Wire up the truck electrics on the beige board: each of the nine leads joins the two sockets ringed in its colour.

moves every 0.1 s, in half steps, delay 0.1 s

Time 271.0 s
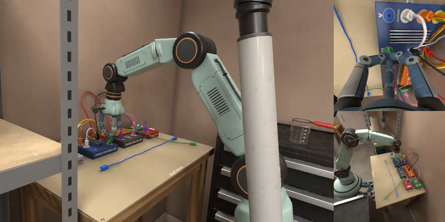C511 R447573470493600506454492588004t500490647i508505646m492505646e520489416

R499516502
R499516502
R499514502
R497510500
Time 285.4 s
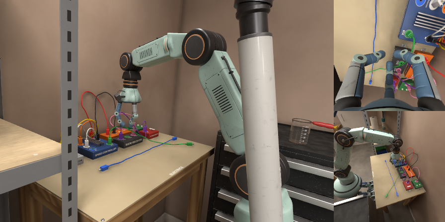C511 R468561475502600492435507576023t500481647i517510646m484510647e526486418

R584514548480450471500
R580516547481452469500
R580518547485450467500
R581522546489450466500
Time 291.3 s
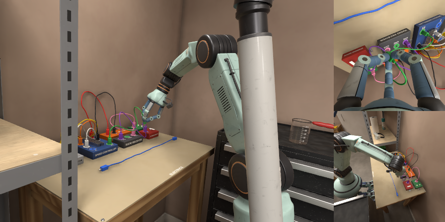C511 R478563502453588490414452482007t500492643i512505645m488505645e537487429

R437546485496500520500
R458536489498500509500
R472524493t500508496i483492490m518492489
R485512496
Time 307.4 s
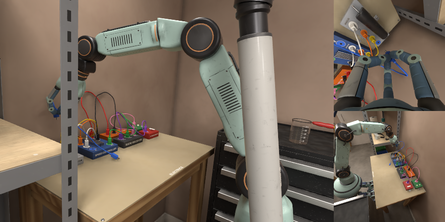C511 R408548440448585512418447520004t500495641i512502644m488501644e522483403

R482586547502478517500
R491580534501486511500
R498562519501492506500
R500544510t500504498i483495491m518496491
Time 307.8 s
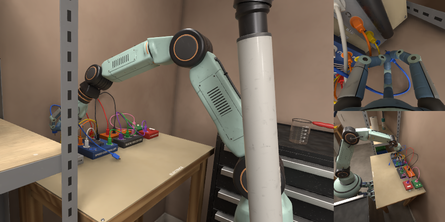C511 R403566450438578504422437505004t500495641i512502644m488501644e516489410

R500524503
R502514501t500503499
Ri482495491m518495491
hold
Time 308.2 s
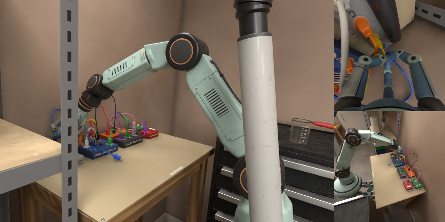C511 R403572451437577503423437504003t500497641i512502644m488501644e514491412

Rt500503499
Rm519495490
Ri481495490
Rt500504498i481494490
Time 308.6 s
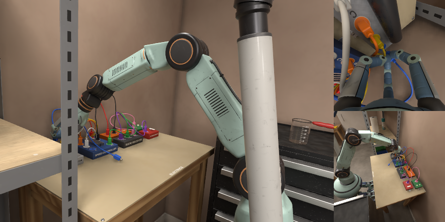C511 R403572451437577503423437504003t500497641i512502645m488501645e514491412

hold
Rm520494490
R498504499
R501510498502500507500m520494489
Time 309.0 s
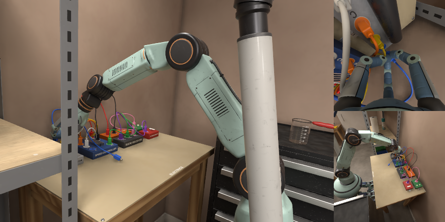C511 R403572451437577503423437504003t500497641i512502645m488501645e514491412

R504518498504500511500t500504498i480494489
R506518499505500507500t500504498
R503516500
R500514500
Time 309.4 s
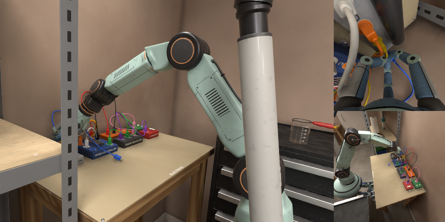C511 R404575451433574505426433502002t500498641i512502645m488501646e515490412

R501514498t500504498
R500512497
R498512499m521494489
R497514500
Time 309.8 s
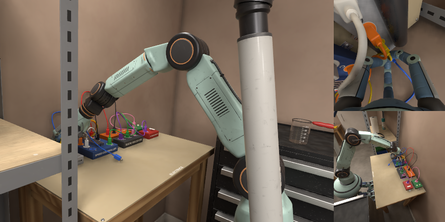C511 R404576451433574505426433502002t500498641i512502645m488501646e514491412

R498514499
R497512497m521493488
hold
hold
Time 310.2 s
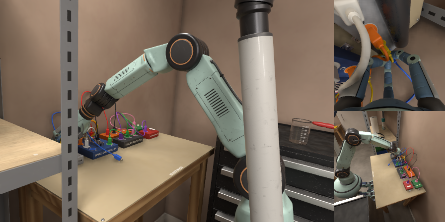C511 R404577451433574505426433502001t500499641i512502645m488502646e514491412

hold
R498506499t500502499i482493491m518493490
R498502499t500494502i490498496m510498495
R498502499t500484505i502505500m498505500
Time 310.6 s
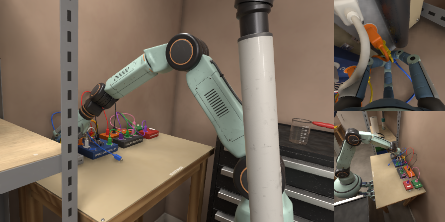C511 R404577451433574505426433502002t500498641i512502646m488502646e514491412

Rt500482505i506507501m494507501
Rt500482505i507508501m493508501
Rt500485503i505508500m495508500
Rt500487503i502503500m498504500
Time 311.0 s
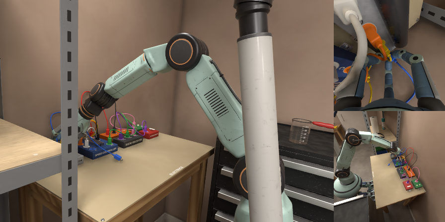C511 R403577451433574505426433502018t500485645i517508646m483507647e514491412

R498502499501500498500t500490502i500501500m500501500
R493494496500500487500t500492502m501499500
R487486494500502472500i499499500
R484482497501504457500
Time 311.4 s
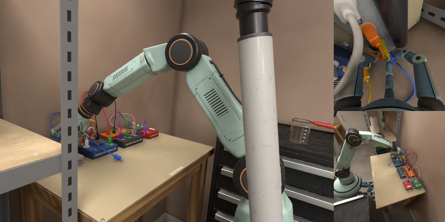C511 R403576451436577505423436502029t500476647i519511646m482511646e513491412

R484480500503504448500t500503500i496498500m504498500
R485482503505504450500t500514499i496498500
R486488501504506457500t500515499i492495500m508496500
R493494499502504476500t500514499i496497500m504498500
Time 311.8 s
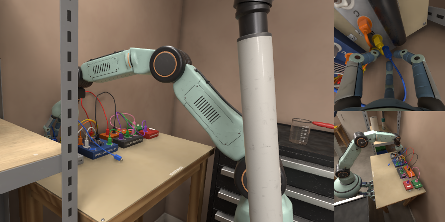C511 R401573451467594508406467502025t500476648i516510647m484509647e501502413

Rt500507499i496497500m504497500
R501498498501500498500t500504498i496498498m503498498
Rt500506497i492495496m508495496
Rt500506497i491495496m509495496
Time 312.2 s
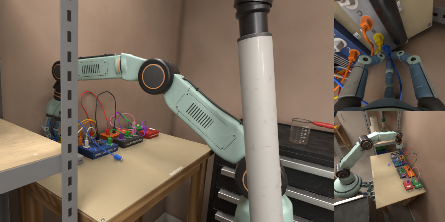C511 R401572451478597509403477504008t500489646i511506646m489506646e495509413

Ri494496497m507496497
Rt500502499i495498498m505498498
Rt500502499
R502502501
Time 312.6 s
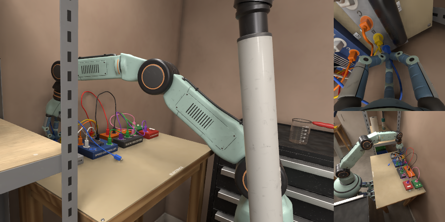C511 R400573451478597509403477504002t500492645i508504645m492504645e495509413

R504502501
R504504501
R503506500
R503512500
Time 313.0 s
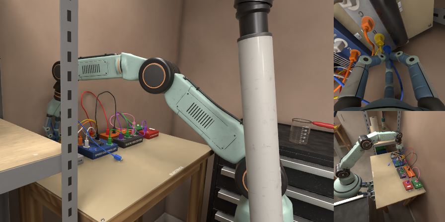C511 R401573451478597509403477504002t500492645i508504645m492504645e496508413

R500516500
R499522502
R499528502
R499528502
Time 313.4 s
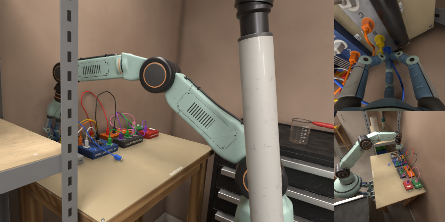C511 R401574451477597510403477504002t500492645i508504645m492504645e496508413

R500528500
R498522499
R497512500
R497504500
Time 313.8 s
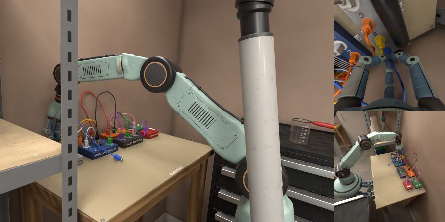C511 R402574451477597510403476504002t500493644i508505645m491505645e496508413

R497498500
R498496499t500499500i498499499m503499498
R498494499t500494501i504503501m497502500
Rt500490502i508505502m493505501
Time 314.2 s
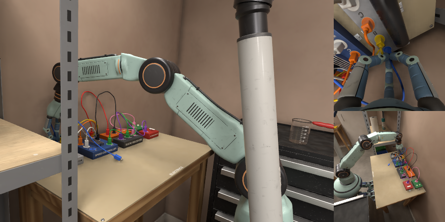C511 R401574451478597509403477504003t500491645i508504645m491504646e496508413

R500496500t500490501i509506501m493505501
Rt500493501i506504501
Rt500495501
Rt500496501
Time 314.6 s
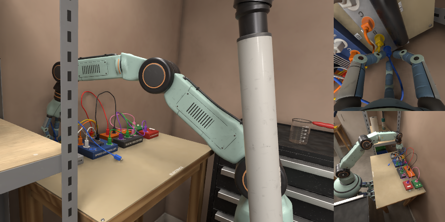C511 R401573451478597509403477504021t500481646i516510646m484509646e496508413

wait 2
R500494500
R501488498
R508474494
R516456487t500500501
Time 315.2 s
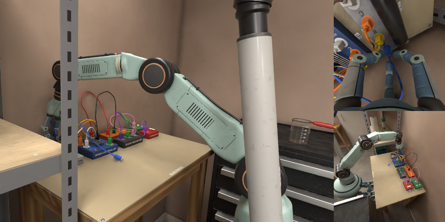C511 R401572451478597509403477504023t500479647i516510647m483509646e496508413

R528440479498504493500
R538430469497506487500t500502500
R550432455495510481500
R561434441493514474500
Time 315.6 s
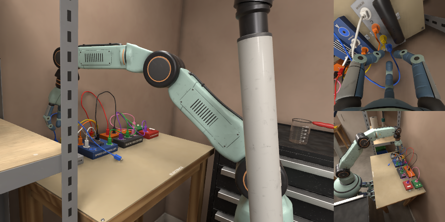C511 R407560446482598509402482506023t500479647i516510647m483509646e500503410

R573444439493516468500
R584456447491516467500
R595466472489518466500
R602474498488520464500
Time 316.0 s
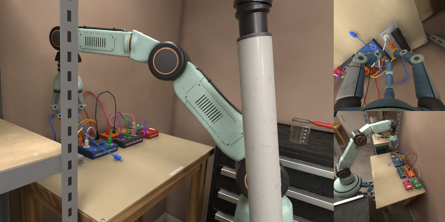C511 R423548434504600505402503518023t500481647i516510647m483509646e503497406

R601484528488520464500
R600494548485520465500
R593508563486520470500
R578524569489518476500
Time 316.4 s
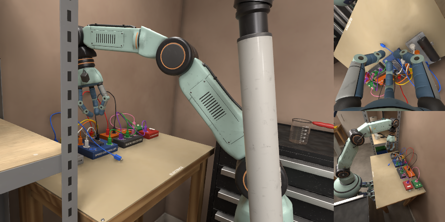C511 R445543438528596493409529530023t500481647i516510647m483509646e508495409

R537554556494516485500
R494580539496514492500
R482584522495512491500
R491576508493510486500
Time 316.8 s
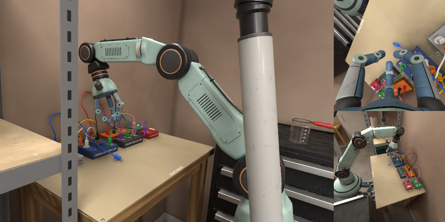C511 R455554449537591483417541539023t500481647i516510647m483509646e507499417

R502554501493504489500
R504538498495502491500
R503520497
R498506499498500499500
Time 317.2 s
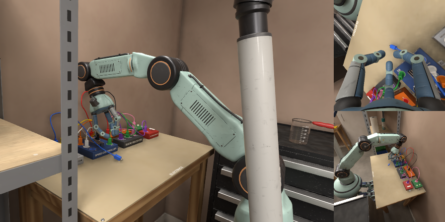C511 R454567450544587477423550540023t500481647i516510647m483509646e501507421

R500500500
hold
hold
hold
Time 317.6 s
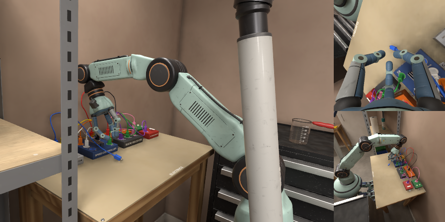C511 R454567450545586476424551540023t500481647i516510647m483509646e501507421

R505514497500490500500
R514530493502482501500
R515536491502474504500
R515536491502470507500
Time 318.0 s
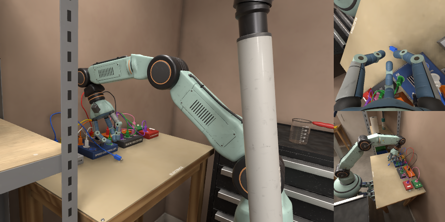C511 R456572449546587481420550533023t500481647i516510647m483509646e502505420

R514538493503468505500
R514536493502470504500
R512534495500478503500
R508534496500484503500
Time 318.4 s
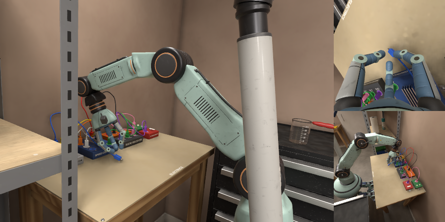C511 R459580448546588492413547515023t500481647i516510647m483509646e505500416

R505528497500490503500
R504520498t500506499i496497500m504498500
R503512500
R502506501m504498500
